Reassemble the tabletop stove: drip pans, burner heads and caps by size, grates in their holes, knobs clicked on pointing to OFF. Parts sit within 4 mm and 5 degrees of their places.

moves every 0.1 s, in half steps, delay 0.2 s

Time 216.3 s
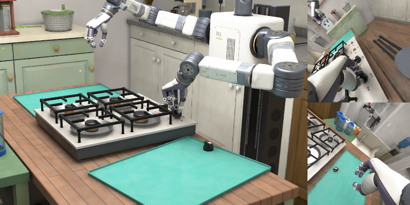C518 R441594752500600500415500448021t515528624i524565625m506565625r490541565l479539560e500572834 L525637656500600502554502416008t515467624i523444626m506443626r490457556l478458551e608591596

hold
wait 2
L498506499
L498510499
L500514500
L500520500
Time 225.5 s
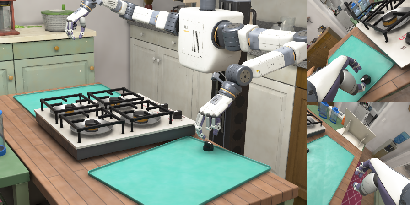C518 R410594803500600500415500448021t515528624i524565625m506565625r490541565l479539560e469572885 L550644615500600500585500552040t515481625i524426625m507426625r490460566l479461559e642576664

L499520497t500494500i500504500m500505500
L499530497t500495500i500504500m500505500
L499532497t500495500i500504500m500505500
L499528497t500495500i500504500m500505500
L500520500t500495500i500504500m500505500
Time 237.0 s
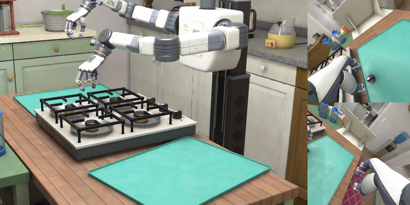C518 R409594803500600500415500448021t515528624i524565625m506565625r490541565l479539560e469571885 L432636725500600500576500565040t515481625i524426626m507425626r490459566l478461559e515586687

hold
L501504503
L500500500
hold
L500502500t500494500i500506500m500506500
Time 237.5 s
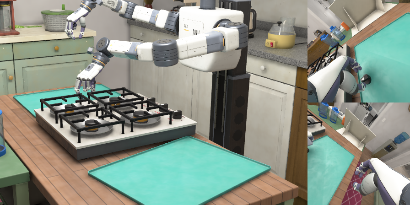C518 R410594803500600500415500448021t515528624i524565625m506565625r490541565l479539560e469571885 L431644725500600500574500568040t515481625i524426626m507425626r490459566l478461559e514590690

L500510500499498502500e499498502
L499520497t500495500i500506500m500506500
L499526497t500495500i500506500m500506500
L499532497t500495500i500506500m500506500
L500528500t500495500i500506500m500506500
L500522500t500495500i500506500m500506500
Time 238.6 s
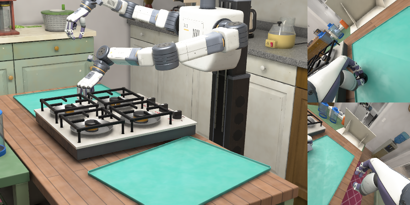C518 R410594803500600500415500448021t515528624i524565625m506565625r490541565l479539560e469571885 L430652725500600500573501568011t515468625i524442626m507442626r490459566l478461559e514594690

Lt502482493i498506496m499507495r500500497l501500497
Lt502481493i498508497
Li498509497m500508496r500500497l501499497
Lr500500497
Ll501499498
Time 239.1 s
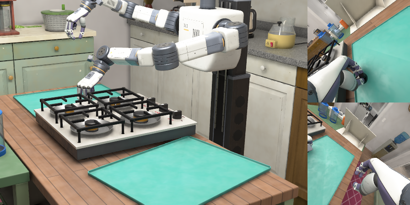C518 R410594803500600500415500448021t515528624i524565625m506565625r490541565l479539560e469571885 L431652725500600500573500568008t515466624i524443625m506443625r490459563l479461557e515594690

Lr500500497l500500498
hold
Lr500499497l500500498
hold
L500498500
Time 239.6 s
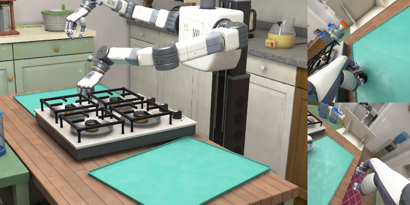C518 R410594803500600500415500448021t515528624i524565625m506565625r490541565l479539560e469571885 L431652725500600500573500568008t515466624i524443626m507443625r490459558l479460553e514594690

L500490500r499499498l500499499
L500478500
L503456499500502500500
L505436498500504500500e504462484
L517420497500514500500e511452470
L527414496500524500500e523454455
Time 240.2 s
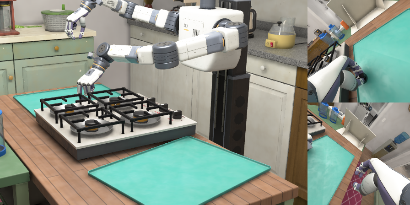C518 R409594803500600500415500448021t515528624i524565625m506565625r490541565l479539560e469571885 L431647725500600500574500568008t515466624i524443626m507443625r490458556l478459551e515592689

L536426496500532500500e531460448
L541440494501538498500
L548454493501542498500
L555460492500548500500
L563470491500554500500
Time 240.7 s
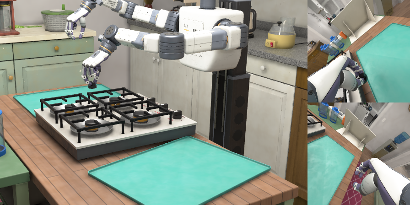C518 R410594803500600500415500448021t515528624i524565625m506565625r490541565l479539560e469571885 L438628724500600500587501549008t515466624i524443626m507443625r490458556l478459551e521581678

L565474490501556498500
L565482490501558498500
L563488491503558499500e569500448
L563494491503558499500
L565496490500558500500
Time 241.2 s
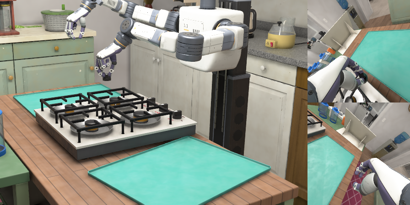C518 R410594803500600500415500448021t515528624i524565625m506565625r490541565l479539560e469571885 L455619722499600499600501501008t515466624i524443626m507443625r490458556l478459551e537579662

L567500491500558500500
L565502490501558498500
L565508490501558498500
L563516491501556498500
L557526493501552498500
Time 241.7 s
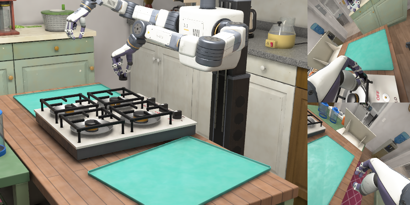C518 R410594803500600500415500448021t515528624i524565625m506565625r490541565l479539560e469571885 L473619719499600500586501449008t515466624i524443626m507443625r490458556l478459551e554581652

L548536493500546500500
L537548494500534500500
L525554495501524498500e517522497
L514546498
L504530500498504499500
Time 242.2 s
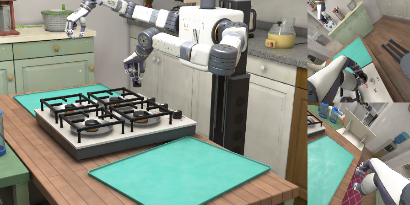C518 R410594803500600500415500448021t515528624i524565625m506565625r490541565l479539560e469571885 L487626717499600501557501418008t515466624i524443626m507443625r490458556l478459551e564588649

L500514500
hold
L500500500
hold
hold
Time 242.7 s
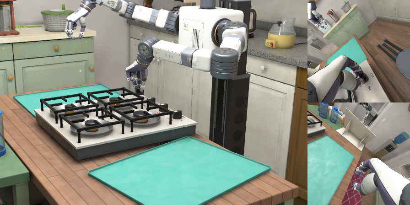C518 R410594803500600500415500448021t515528624i524565625m506565625r490541565l479539560e469571885 L489634717500600500552500415008t515466624i524443626m507443625r490458556l478459551e565591649

L500502500503500499500
L501504498504502500500
L499508497
L500510500502500501500
L500510500
L500510500
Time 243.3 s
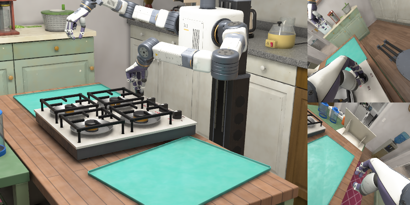C518 R410594803500600500415500448021t515528624i524565625m506565625r490541565l479539560e469571885 L489635717500600502551502414008t515466624i524443626m507443625r490458556l478459551e566592648

L500510500
L500510500
L500510500
L500510500
hold
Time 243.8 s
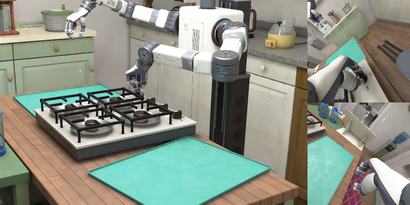C518 R410594803500600500415500448021t515528624i524565625m506565625r490541565l479539560e469571885 L489637717500600502551502414008t515466624i524443626m507443625r490458556l478459551e567593649

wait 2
L500506500
L500508500
L500512500
L500516500
L500522500
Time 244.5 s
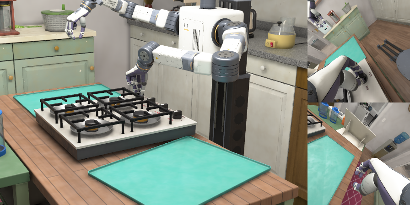C518 R410594803500600500415500448021t515528624i524565625m506565625r490541565l479539560e469571885 L489638717500600502551502414008t516466624i524443626m507443625r490458556l478459551e566593649

L500528500
L501532498
L501538498
hold
hold
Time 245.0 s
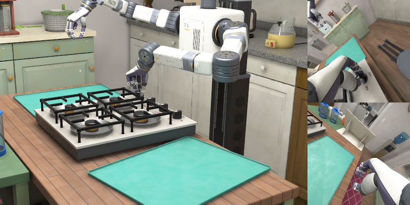C518 R410594803499600500415499448021t515528624i524565625m506565625r490541565l479539560e469571885 L489638717499600502552502414008t516467624i524444625m507443625r490458556l478459551e567594649

hold
L501528498
L501518498
L501508498
L501500498
L500496500
L500492500
